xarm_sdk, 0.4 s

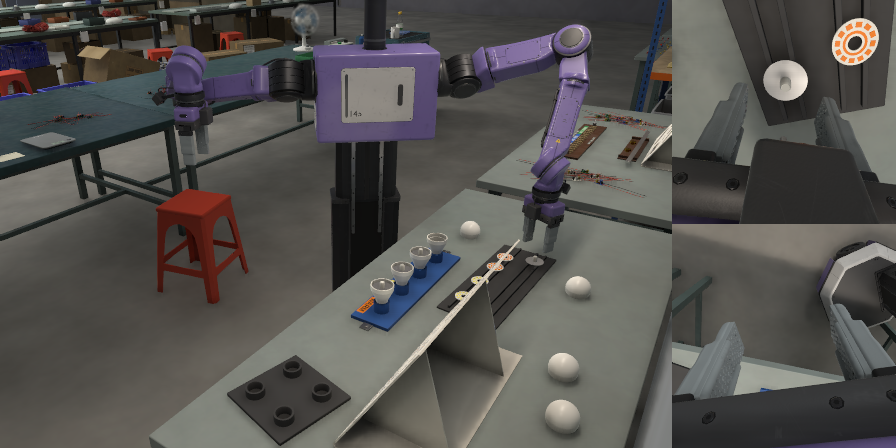R 310 -469 328, 0 0 -100, -97 24 0, 75. L 371 399 76, 0 0 -100, -92 -40 0, 60. Base. Camera 1653 -230 770, -90 7 -43, 8 100 -1
right.set_servo_cartesian([309.7, -469.5, 327.6, -179.7, -0.1, -103.9])
right.set_gripper_position(675)
left.set_servo_cartesian([371.1, 398.9, 75.8, -179.8, -0.3, -66.4])
left.set_gripper_position(544)
base.move(0.0, 0.0, 0.0)

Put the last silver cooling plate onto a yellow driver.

right.set_servo_cartesian([309.8, -469.9, 327.4, -179.8, -0.1, -103.9])
left.set_servo_cartesian([370.8, 399.3, 67.8, -180.3, 0.1, -66.4])
left.set_gripper_position(209)
